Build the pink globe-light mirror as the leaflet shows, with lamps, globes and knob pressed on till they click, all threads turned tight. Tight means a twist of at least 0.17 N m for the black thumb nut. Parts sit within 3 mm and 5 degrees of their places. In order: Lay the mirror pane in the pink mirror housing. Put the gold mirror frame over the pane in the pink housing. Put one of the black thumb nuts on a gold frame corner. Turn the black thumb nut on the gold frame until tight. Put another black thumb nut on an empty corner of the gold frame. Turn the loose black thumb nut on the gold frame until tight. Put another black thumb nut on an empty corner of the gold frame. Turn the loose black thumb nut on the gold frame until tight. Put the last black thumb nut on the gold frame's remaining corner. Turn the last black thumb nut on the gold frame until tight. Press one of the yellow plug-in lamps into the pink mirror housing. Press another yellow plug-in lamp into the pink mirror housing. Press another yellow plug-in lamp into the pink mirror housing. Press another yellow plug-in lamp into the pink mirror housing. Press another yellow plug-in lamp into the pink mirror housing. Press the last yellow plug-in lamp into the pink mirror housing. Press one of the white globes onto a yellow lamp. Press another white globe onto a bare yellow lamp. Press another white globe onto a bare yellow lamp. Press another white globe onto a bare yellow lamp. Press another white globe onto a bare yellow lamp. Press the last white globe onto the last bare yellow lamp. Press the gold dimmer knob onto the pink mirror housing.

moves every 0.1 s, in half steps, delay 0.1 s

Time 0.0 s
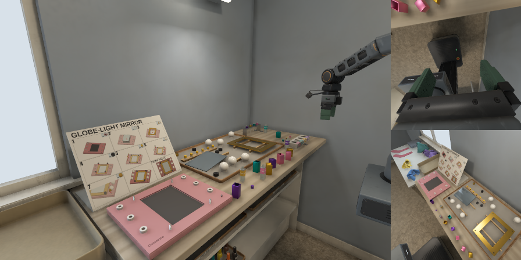C515 R663557502501600500569499573094e679476425

hold
B501500502
B504500507
B508500515
B512500524
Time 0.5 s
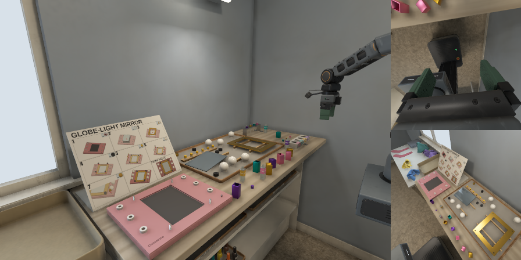C515 R660557502501600500568499574094e677476426

R498500500 B516500531
B519501538
B523501545
B526501551
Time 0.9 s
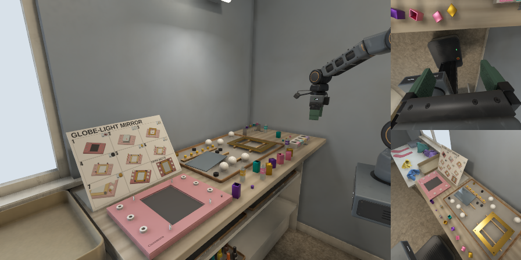C515 R644557503501600500559499581094e669476429

R498500500 B530502556
B533502563
B536502568
B538503571
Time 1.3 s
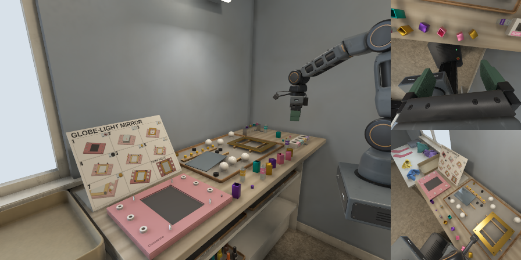C515 R616557501501600501544499590094e654476432

B540503576
R498500498 B542503579
B543503581
B544504585
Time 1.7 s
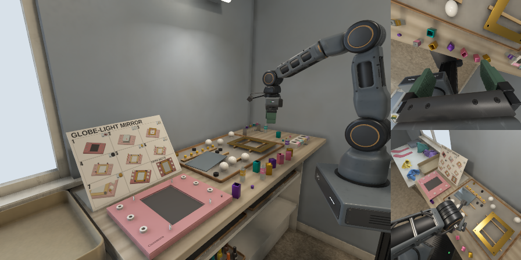C515 R585557493500600501526499597094e639476433

B545504587
B546504586
B546504586
B546504586
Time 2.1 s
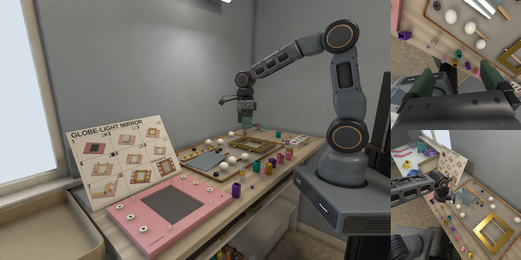C515 R550557475500600501501499600094e617476430

B545504585
B544504583
B543504581
B542504577
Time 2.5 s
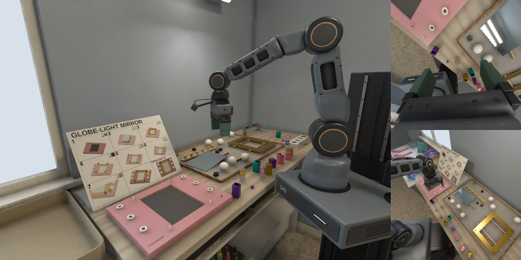C515 R518557444500600501473499596094e593476419

B539503573
B537503569
B534503564
B532503560
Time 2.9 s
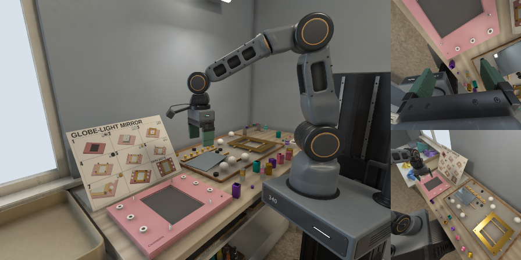C515 R500557417500600501453499588094e578476407

B529502553
R502500502 B525502546
R500500502 B521502539
B518502534
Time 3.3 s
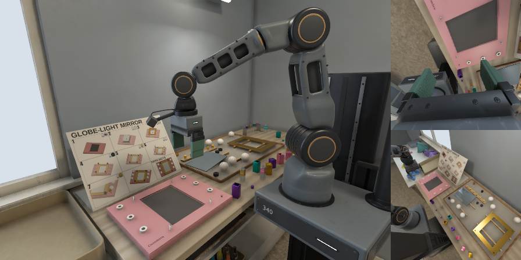C515 R492558398500600501442499582094e572476399

B515501527
B511501519
R500500502 B506501512
B501501507
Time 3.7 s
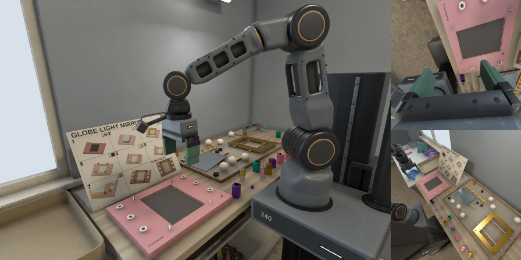C515 R488557387500600501436499577094e567476393

B490501508
B475501514
B461500524
B456499532
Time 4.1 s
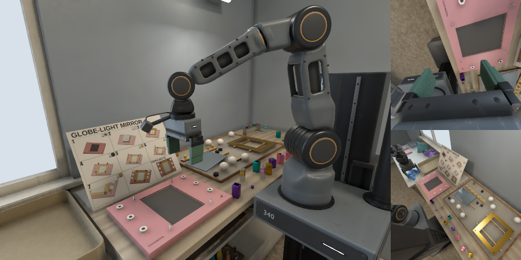C515 R493558390500600501436499577094e570476396

B461499529
B474499520
hold
hold
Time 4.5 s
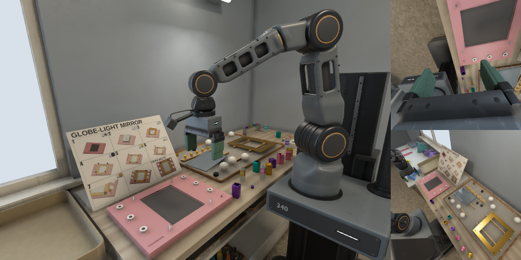C515 R505557393500600501431499573094e583476404

hold
hold
hold
R500500500
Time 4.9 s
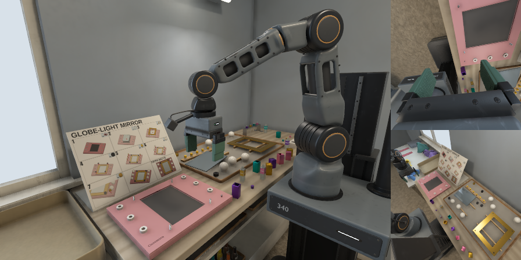C515 R505557393500600501431499572094e583476404

hold
hold
hold
hold
R504506524494508501500
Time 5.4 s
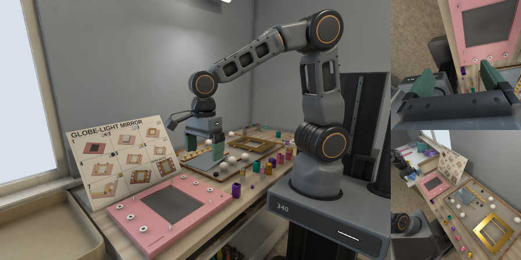C515 R505557393500600501431499573094e583476404

R509512551488518499500
R511516575482526500500
R511518583480530500500
R512520587480532500500
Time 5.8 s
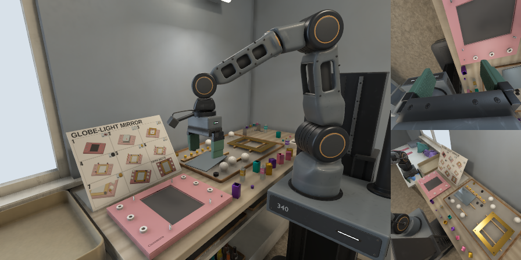C515 R507560404499600491442507581094e584476407

R514520589480534500500
R514520589480534500500
R514518589478532498500
R512518589478532498500
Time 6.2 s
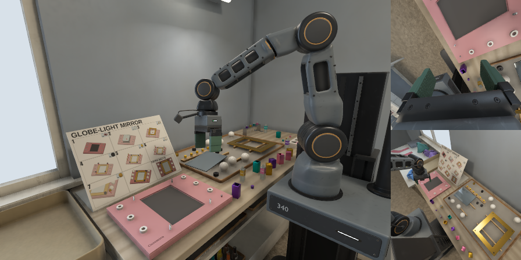C515 R510564423496597476463520591094e582476412

R510520589480532500500
R512520589480532500500
R512518589480532500500
R510518591480532500500
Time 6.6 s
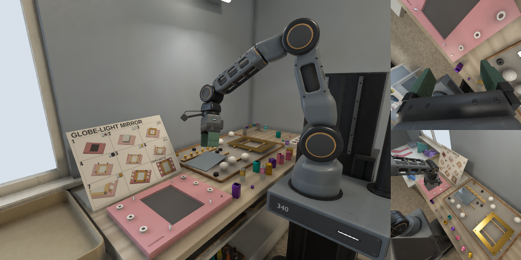C515 R513568441489592463485536592094e577479421

R510518589480532500500
R512520589480532498500
R512520591480532498500
R512518591480532500500
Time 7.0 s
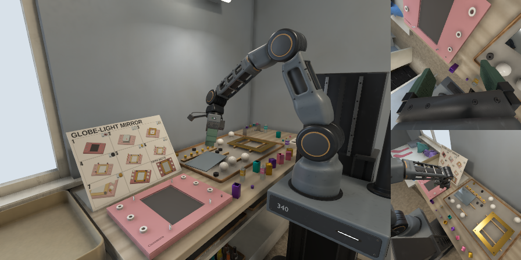C515 R515571458481587454503548588094e574482430

R510518591480532500500
R510518589478532500500
R510520591478532500500
R512520593480532500500
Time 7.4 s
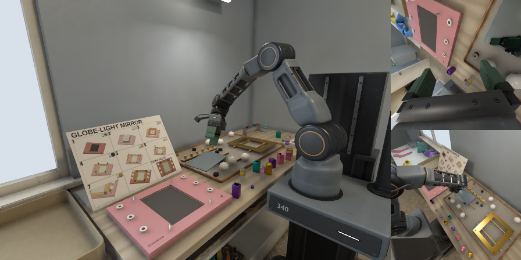C515 R518576479468578446525562574094e571492448

R512520595480532500500
R513520599482528500500
R513520601484524499500
R512520597490516499500
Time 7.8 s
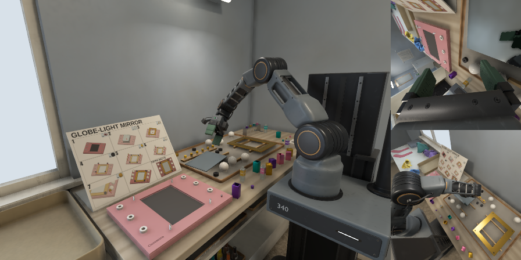C515 R520580499456570443539572558094e572504463

R514520591494510499500
R511518575498506500500
R507514554
R504506528
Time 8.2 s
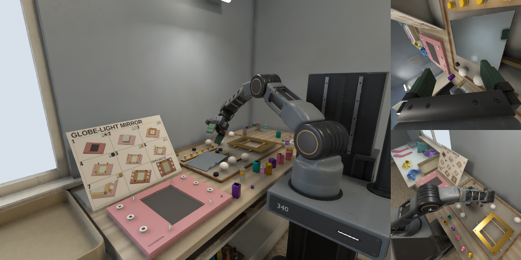C515 R523583516453567443544574551094e573516471

hold
R500500500
hold
hold
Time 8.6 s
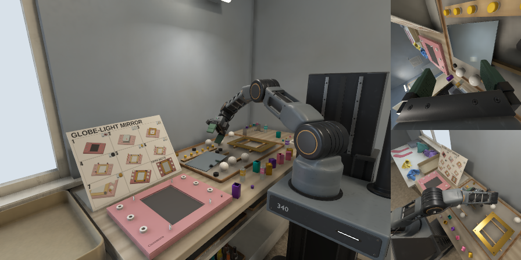C515 R523584519452568444544574552094e573519473

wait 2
R500522502
R502546502
R504562502
R504562502
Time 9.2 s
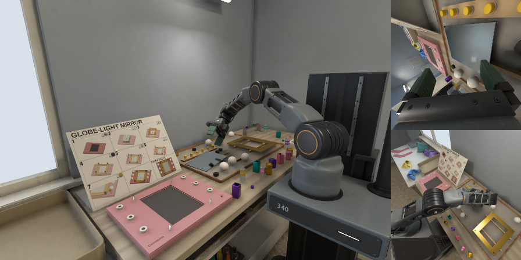C515 R524589519452568444543574552094e573521474

R504554502
R502544500
R500532500
R500524500
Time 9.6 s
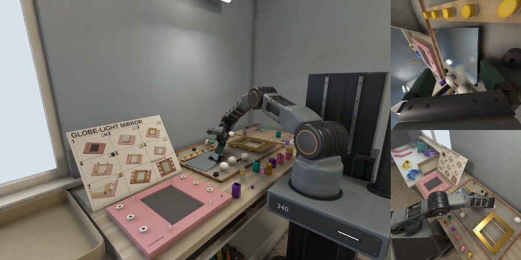C515 R524600520452567444543574552094e572528477

R500512500
hold
hold
R493502493
